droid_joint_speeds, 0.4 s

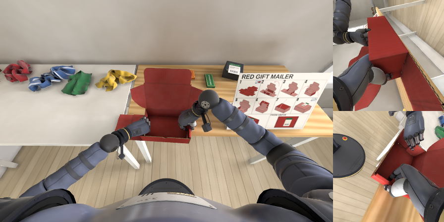R joints 33 33 -48 112 57 -91 -30, 411 -115 858, -2 -31 -95, 7 95 -31, 0, tips 16 40 123, 16 59 124, 7 45 63, -10 43 56, -22 41 51. L joints -3 41 -36 117 28 -18 -66, 467 112 849, 88 -5 -47, 2 100 -7, 0, tips 13 -40 124, 17 -51 125, 6 -45 62, -10 -43 56, -22 -42 51. Torso joints 730. Base. Head 0 55. Camera 122 0 1431, 57 0 -82, 0 -100 0

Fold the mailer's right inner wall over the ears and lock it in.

[-0.29, 0.21, 0.29, 0.03, 0.35, 0.47, -0.33, 1.00, -0.003, -0.022, 0.017, -0.005, 0.020, 0.013, 0.000, 0.000, 0.000, 0.000, 0.000, 0.000, 0.000, 0.000, 0.000, 0.00, 0.00, 0.00, 0.00, 0.00, 0.00, 0.00, 1.00, 0.000, 0.000, 0.000, 0.000, 0.000, 0.000, 0.000, 0.000, 0.000, 0.000, 0.000, 0.000, 0.000, 0.000, 0.000, 0.000, 0.000, 0.000, 0.000, 0.00, 0.00]
